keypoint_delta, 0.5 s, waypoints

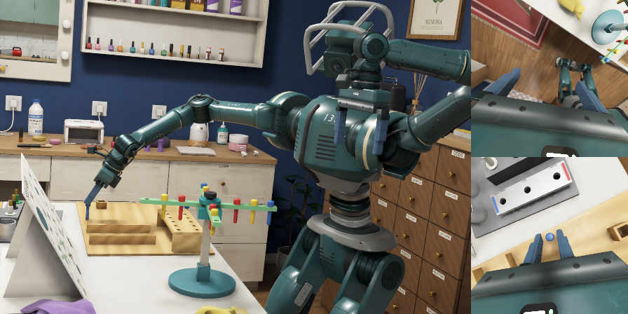R -412 525 1942, -50 87 -2, -5 0 100, 28. L 284 185 1352, 0 100 0, -54 0 84, 110. Base. Camera 603, 2 17 98, 100 -10 0

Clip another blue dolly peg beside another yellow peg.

R500504500498499528501499472 L500500500
